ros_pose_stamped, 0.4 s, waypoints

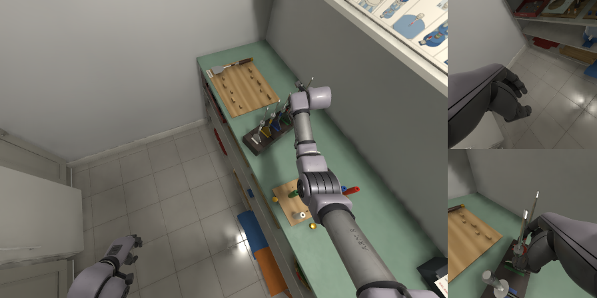R 743 -402 217, 34 28 -90, 58 -82 -3, 21, tips 16 21 124, 23 70 126, 5 44 70, -11 40 62, -27 38 57. L 195 337 73, -21 0 -98, -98 4 21, 26, tips 15 -26 124, 22 -68 126, 5 -68 126, -11 -40 66, -27 -38 59. Base. Camera 222 -7 851, 44 -5 -90, -11 -99 0
right_pose: {position: {x: 0.7430, y: -0.4020, z: 0.2169}, orientation: {x: -0.929, y: -0.291, z: -0.211, w: 0.082}}
right_gripper: {position: 0.0206}
right_thumb: {thumb_x: 0.0155, thumb_y: 0.0212, thumb_z: 0.1242}
right_index: {index_x: 0.0225, index_y: 0.0700, index_z: 0.1260}
right_middle: {middle_x: 0.0050, middle_y: 0.0436, middle_z: 0.0705}
right_ring: {ring_x: -0.0114, ring_y: 0.0403, ring_z: 0.0624}
right_little: {little_x: -0.0271, little_y: 0.0377, little_z: 0.0569}
left_pose: {position: {x: 0.1948, y: 0.3371, z: 0.0726}, orientation: {x: 0.690, y: -0.716, z: -0.072, w: 0.078}}
left_gripper: {position: 0.0265}
left_thumb: {thumb_x: 0.0146, thumb_y: -0.0262, thumb_z: 0.1241}
left_index: {index_x: 0.0223, index_y: -0.0676, index_z: 0.1256}
left_middle: {middle_x: 0.0050, middle_y: -0.0677, middle_z: 0.1256}
left_ring: {ring_x: -0.0113, ring_y: -0.0398, ring_z: 0.0656}
left_little: {little_x: -0.0271, little_y: -0.0378, little_z: 0.0592}
base: {forward: 0.0000, left: 0.0000, turn_left: 0.000}

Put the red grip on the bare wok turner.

right_pose: {position: {x: 0.7408, y: -0.4033, z: 0.2169}, orientation: {x: -0.929, y: -0.291, z: -0.211, w: 0.082}}
right_gripper: {position: 0.0199}
right_thumb: {thumb_x: 0.0145, thumb_y: 0.0220, thumb_z: 0.1243}
right_index: {index_x: 0.0228, index_y: 0.0705, index_z: 0.1260}
right_middle: {middle_x: 0.0050, middle_y: 0.0437, middle_z: 0.0740}
right_ring: {ring_x: -0.0115, ring_y: 0.0406, ring_z: 0.0657}
right_little: {little_x: -0.0272, little_y: 0.0379, little_z: 0.0593}
left_gripper: {position: 0.0267}
left_thumb: {thumb_x: 0.0146, thumb_y: -0.0261, thumb_z: 0.1241}
left_index: {index_x: 0.0225, index_y: -0.0676, index_z: 0.1256}
left_middle: {middle_x: 0.0050, middle_y: -0.0678, middle_z: 0.1256}
left_ring: {ring_x: -0.0115, ring_y: -0.0399, ring_z: 0.0652}
left_little: {little_x: -0.0274, little_y: -0.0379, little_z: 0.0586}
base: {forward: 0.0001, left: 0.0000, turn_left: 0.000}
